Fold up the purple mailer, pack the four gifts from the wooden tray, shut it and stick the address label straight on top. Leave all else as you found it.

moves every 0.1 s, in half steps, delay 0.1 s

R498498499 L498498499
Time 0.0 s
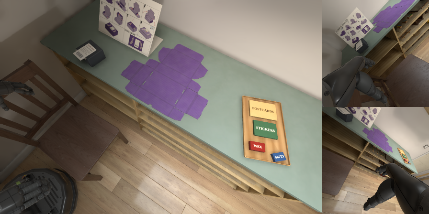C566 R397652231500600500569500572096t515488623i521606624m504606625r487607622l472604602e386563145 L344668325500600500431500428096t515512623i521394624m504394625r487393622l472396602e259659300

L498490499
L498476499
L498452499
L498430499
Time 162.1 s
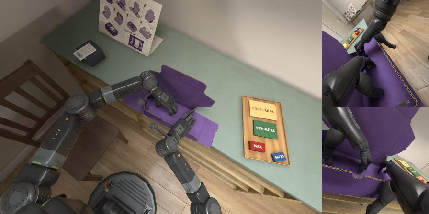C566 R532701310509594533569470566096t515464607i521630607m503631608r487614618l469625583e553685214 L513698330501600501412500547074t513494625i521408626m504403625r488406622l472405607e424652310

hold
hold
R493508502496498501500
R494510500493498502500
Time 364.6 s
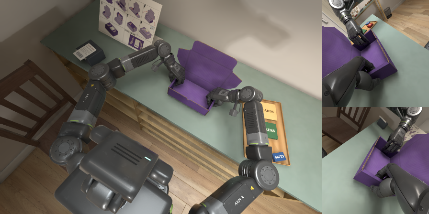C566 R577689336500600499420500560005t515536624i521555626m504557625r487558622l471558610e591647247 L528689368500600500413500549004t515463624i521445625m504443625r488441621l472441609e440648345

hold
hold
Rl502496499
hold
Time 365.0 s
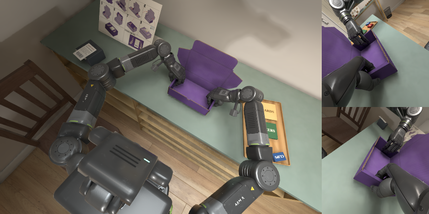C566 R576688335500600500420500560005t515536624i521555626m504557625r487558622l472558610e592646247 L528688367500600500413500549004t515463624i521444625m504443625r488441621l472441609e441648346

Lt503481493i499511496l501502500
hold
hold
R492496492500500500500 L492496492
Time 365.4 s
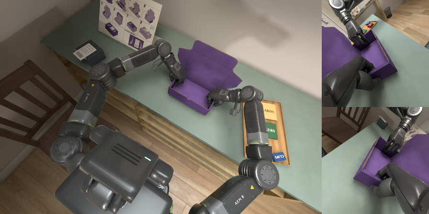C566 R577688336500600500420500560005t515536624i521555626m504557625r487558622l472558610e592647248 L528688368500600500413500549005t515463624i521445625m504443625r488441621l472441610e441648345

R485496486 L483498487
R477500479 L473500478
R474504476502500501500l500498499 L468502474500498500500
R475512476 L469510477
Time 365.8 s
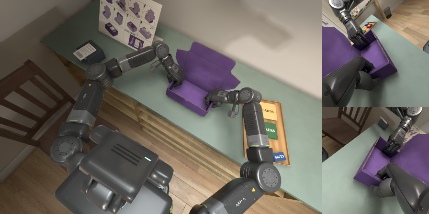C566 R574689333500600500419500559005t515536624i521555626m504557625r487558621l472558610e593647246 L525688365500600500413500549004t515463624i521445625m504443625r488441621l472441610e437648346

R484518483 L478518483500498500500
R492522492 L486524490
R499522496 L495524496500498500500
R501514498 L498516499
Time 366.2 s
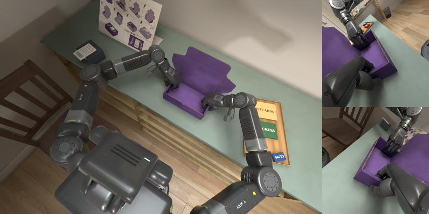C566 R570693331500600500419500559004t515536624i521555626m504557625r487558621l472558609e594650242 L521692362500600500412500548004t515463624i521444625m504443625r488441621l472441610e431651346

R501506498 L498508499
hold
hold
R501500498
hold
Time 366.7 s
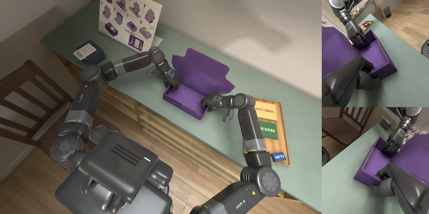C566 R570694331500600500419500559004t515536624i521555626m504557625r487558621l472558609e594651242 L521694362500600500412500548004t515463624i521444625m504443625r488441621l472441610e431652346

hold
Rt501511497i500494498m500498499r500498499l501499500 Lt501490497i500506498m500503499r500501500
Rt500501500i500499500m500499500r500499500l500500501 Lt500501500i500501500m500501500r500501500l500501500
Rt500499500i500501500m500501500r500501500l500501500 Li500499500m500499500r500499500l500499500
Rt500499500i500502500m500502500r500502500l499502500 Lt500501500i500498500m500498500r500498500l500498500
Rt500498500i500502500m500502500r500502500l500502500 Lt500501500i500498500m500498500r500497500l500497500
Rt500497500i500502500m500503500r500503500l500502500 Lt500502500i500497500m500497500r500497500l500497500
Rt500492500i500510499m500508500r500508500l500509499 Lt500508500i500490499m500492499r500492500l500492500
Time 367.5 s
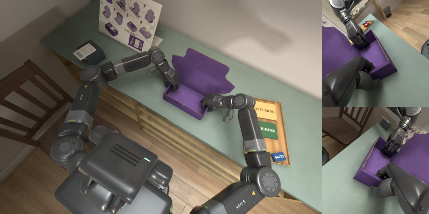C566 R571694331500600500419500559009t515534625i521558626m504559625r487560622l472561610e594651242 L521694362500600500412500548009t515465624i521442626m504440626r488439621l472439610e431652346

R499496498t500488500i500514499m500513500r500513500l501510499 Lt500513500i500486499m500487499r500487500l501490500
Rt500489500i500514500m500511500l500510500 Lt500512500i500488500m500489500r500489500l500490500
Ri500508500l500508500 Lr500495500l500492499
hold
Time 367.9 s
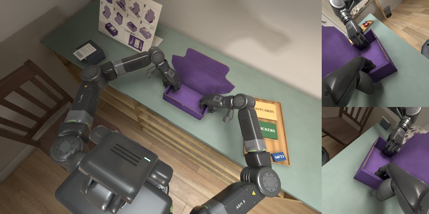C566 R571694331500600500419500559033t515523625i521571625m504571625r487572622l473571609e594651242 L521694362500600500412500547034t515477624i521428625m504428625r488427621l473428610e431652346

Rm500501500
Ll500499500
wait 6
R499496498 L499496498
R499486498 L499486498
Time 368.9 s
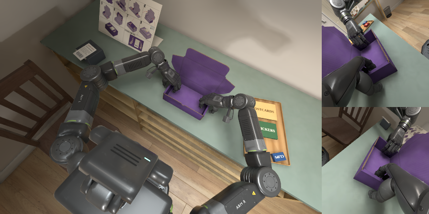C566 R571694331500600500419500559039t515520625i521574625m504574625r487574622l473576609e594651242 L521694362500600500412500547039t515480624i521426626m504427625r488426621l473423609e431652346

R499472498 L498472499
R499456498 L498454499
R499440498e500468506 L499440498e505468504
R500432500e498462508 L501432496
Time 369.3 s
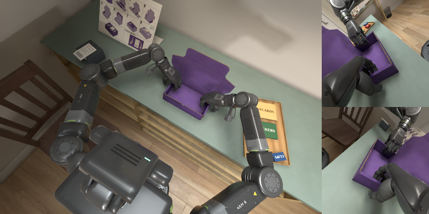C566 R571688331500600500419499559039t515520625i521574625m504574625r487574622l473576609e595649242 L521688362500600500412500547039t515480624i521426626m504427625r488426621l473423609e431650346

R501432498 L499432498
R498442499 L499442498
R499458498 L498458499
R498474499 L500476500
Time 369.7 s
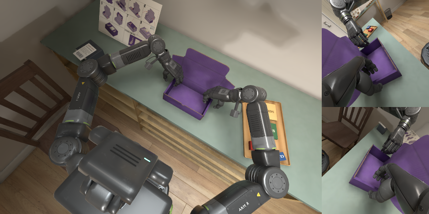C566 R571676331500600500419499559039t515520625i521574625m504574625r487574622l473576609e594642243 L521676362500600500412500547039t515480624i521426626m504427625r488426621l473423609e432644347

hold
L499496498
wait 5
R499502502
R499504502
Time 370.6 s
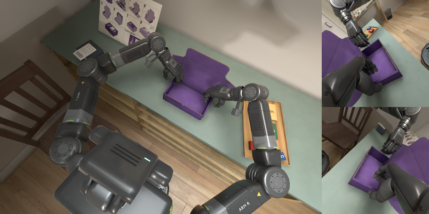C566 R571674331500600500419500559039t515520625i521574625m504574625r487574622l473576609e594641243 L521674362500600500412500547039t515480624i521426626m504427625r488426621l473423609e432642347

R499502502
hold
hold
hold
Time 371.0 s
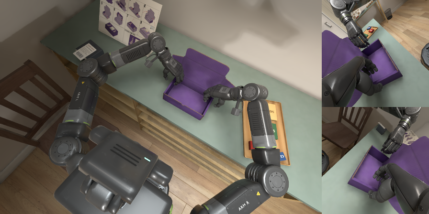C566 R571675331500600500419500559039t515520625i521574625m504574625r487574622l473576609e594641244 L521674362500600500412500547039t515480624i521426626m504427625r488426621l473423609e432642347

R500492492501506498500t500496500i500504500m500504500r500505500l500505500 L491490493500494500500
R502486486501512498500t500490500i500509500m500510500r500510500l500508500 L479484488500488500500
R505478474500524500500t500485500i500514500m500515500r500515500l500513499 L462472481500478500500
R507470467500532500500t500483500i500516500m500517500r500516500l500514498 L449464473501472498500
